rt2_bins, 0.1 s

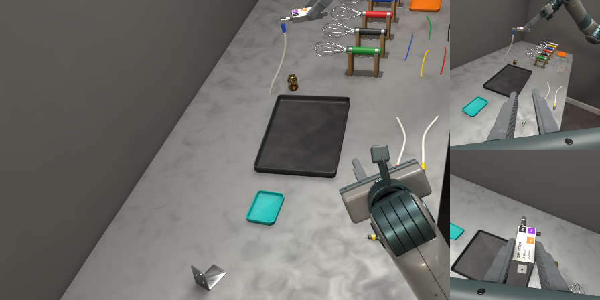R 815 -181 319, 62 32 -72, 44 -90 -3, 39. L 533 293 287, 43 -82 -38, -79 -54 27, 28. Camera 306 1067 1011, 43 -64 -64, -88 -45 -15

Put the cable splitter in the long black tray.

0 128 129 117 127 128 126 196 128 128 128 128 128 128 200
